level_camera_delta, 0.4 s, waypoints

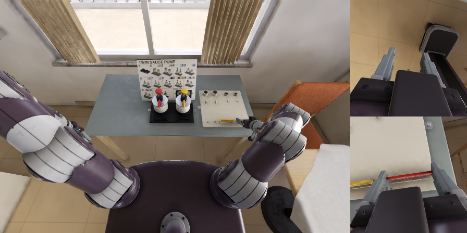R 481 832 487, -1 71 70, 100 1 0, 89. L -465 653 264, 1 100 -1, 100 -1 2, 54. Base. Head 0 58. Camera 868, 0 85 53, 100 0 0

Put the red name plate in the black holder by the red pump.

R500496500500500500490 L500500500500500500500 B500500500
